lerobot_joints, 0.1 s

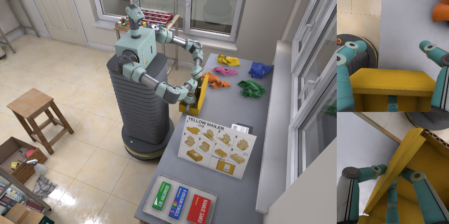R joints 79 17 -111 98 100 -87 20, 443 -65 785, 1 -10 -100, -4 99 -10, 4, tips 0 -20 142, 5 1 145, -5 1 145. L joints 64 28 -91 101 108 -131 -22, 432 188 789, -3 37 -93, 82 55 19, 106, tips 0 62 147, 53 -31 146, -51 -30 147. Torso joints 385. Base. Camera 752 -1171 2036, -27 61 -75, 93 37 -3
{"right_j1.pos": 79.3, "right_j2.pos": 16.7, "right_j3.pos": -111.0, "right_j4.pos": 97.6, "right_j5.pos": 99.9, "right_j6.pos": -87.3, "right_j7.pos": 19.6, "right_grip.pos": 3, "right_thumb_x.pos": 0.0, "right_thumb_y.pos": -20.4, "right_thumb_z.pos": 142.1, "right_index_x.pos": 4.6, "right_index_y.pos": 0.9, "right_index_z.pos": 144.6, "right_middle_x.pos": -4.9, "right_middle_y.pos": 0.9, "right_middle_z.pos": 144.9, "left_j1.pos": 63.9, "left_j2.pos": 27.6, "left_j3.pos": -90.7, "left_j4.pos": 101.3, "left_j5.pos": 108.3, "left_j6.pos": -130.5, "left_j7.pos": -21.6, "left_grip.pos": 74, "left_thumb_x.pos": 0.0, "left_thumb_y.pos": 61.9, "left_thumb_z.pos": 146.8, "left_index_x.pos": 52.9, "left_index_y.pos": -30.7, "left_index_z.pos": 146.5, "left_middle_x.pos": -51.5, "left_middle_y.pos": -30.4, "left_middle_z.pos": 146.8, "t1.pos": 385.3, "forward.pos": 0.0, "left.pos": 0.0, "turn_left.pos": 0.0}

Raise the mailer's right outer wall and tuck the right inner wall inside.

{"right_j1.pos": 79.3, "right_j2.pos": 14.6, "right_j3.pos": -112.7, "right_j4.pos": 95.6, "right_j5.pos": 101.3, "right_j6.pos": -89.3, "right_j7.pos": 20.6, "right_grip.pos": 10, "right_thumb_x.pos": 0.0, "right_thumb_y.pos": -19.4, "right_thumb_z.pos": 142.1, "right_index_x.pos": -10.4, "right_index_y.pos": -6.1, "right_index_z.pos": 135.6, "right_middle_x.pos": 11.1, "right_middle_y.pos": -6.1, "right_middle_z.pos": 134.9, "left_j1.pos": 63.8, "left_j2.pos": 26.9, "left_j3.pos": -91.7, "left_j4.pos": 100.2, "left_j5.pos": 108.4, "left_j6.pos": -131.1, "left_j7.pos": -21.1, "left_grip.pos": 77, "left_thumb_x.pos": 0.0, "left_thumb_y.pos": 61.3, "left_thumb_z.pos": 146.7, "left_index_x.pos": 53.2, "left_index_y.pos": -30.8, "left_index_z.pos": 146.4, "left_middle_x.pos": -57.5, "left_middle_y.pos": -31.4, "left_middle_z.pos": 147.7, "t1.pos": 384.9, "forward.pos": 0.0, "left.pos": 0.0, "turn_left.pos": 0.0}
